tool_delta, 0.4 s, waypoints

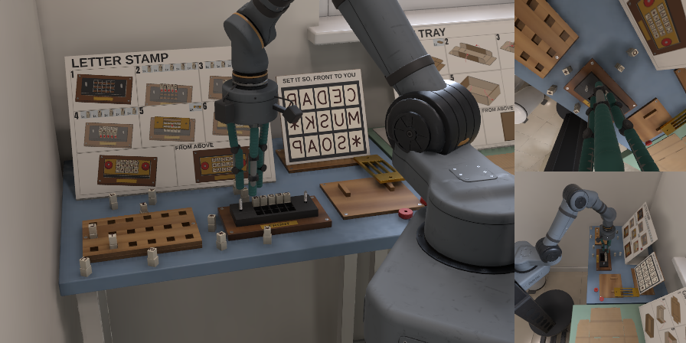R -24 583 1188, -2 100 1, -21 -1 98, 26. Base. Camera 658, -1 43 91, 100 2 0

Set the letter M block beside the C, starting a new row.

R646534497501498525500 B500500500
